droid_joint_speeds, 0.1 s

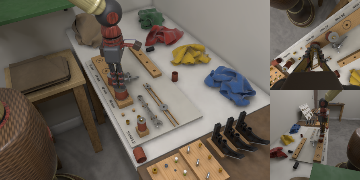R joints 4 -9 58 87 0 43 -151, 509 -32 107, 0 0 -100, 55 84 0, 11. Torso joints 244. Base. Camera 310 -681 705, 27 67 -69, 90 -43 -7

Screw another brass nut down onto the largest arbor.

[0.00, 0.03, -0.04, 0.01, 0.00, 0.01, 2.12, 0.94, 0.000, 0.000, 0.000, 0.00]
